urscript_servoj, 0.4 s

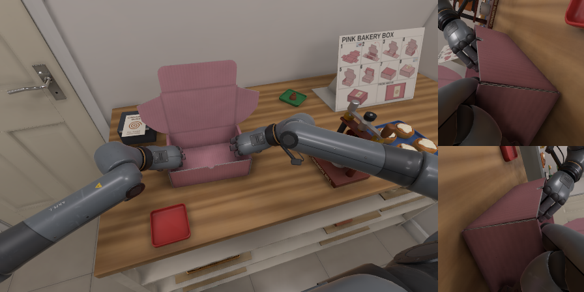R joints 14 74 -31 119 88 -33 -71, 551 -230 893, 58 4 -81, 1 100 6, 8, tips 17 32 123, 24 57 125, 6 56 125, -13 56 121. L joints 37 47 -57 113 48 -40 -37, 567 4 888, 57 -8 -82, 8 100 -4, 8, tips 16 -30 123, 24 -54 124, 6 -55 125, -13 -56 122. Torso joints 665. Base. Head -17 47. Camera 126 -23 1420, 65 -19 -73, -29 -96 0
servoj([0.2481, 1.2992, -0.5416, 2.0779, 1.5317, -0.5771, -1.2447]) # right
rq_move(233) # right
set_thumb([0.017, 0.032, 0.123]) # right
set_index([0.024, 0.057, 0.125]) # right
set_middle([0.006, 0.056, 0.125]) # right
set_ring([-0.013, 0.056, 0.121]) # right
servoj([0.6539, 0.8139, -0.9937, 1.9714, 0.8355, -0.6906, -0.6438]) # left
rq_move(233) # left
set_thumb([0.016, -0.030, 0.123]) # left
set_index([0.024, -0.054, 0.124]) # left
set_middle([0.006, -0.055, 0.125]) # left
set_ring([-0.013, -0.056, 0.122]) # left
set_torso([0.665])
set_base([0.000, 0.000, 0.0000])
set_head([-0.2902, 0.8240])

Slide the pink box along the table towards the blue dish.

servoj([0.2473, 1.3003, -0.5403, 2.0783, 1.5332, -0.5766, -1.2452]) # right
rq_move(171) # right
set_thumb([0.017, 0.021, 0.123]) # right
set_index([0.026, 0.071, 0.124]) # right
set_middle([0.006, 0.070, 0.124]) # right
set_ring([-0.015, 0.068, 0.121]) # right
servoj([0.6525, 0.8145, -0.9932, 1.9713, 0.8352, -0.6887, -0.6441]) # left
rq_move(168) # left
set_thumb([0.016, -0.019, 0.123]) # left
set_index([0.025, -0.069, 0.124]) # left
set_middle([0.006, -0.070, 0.124]) # left
set_ring([-0.014, -0.070, 0.121]) # left
set_base([0.000, 0.000, -0.0002])
set_head([-0.2885, 0.8243])
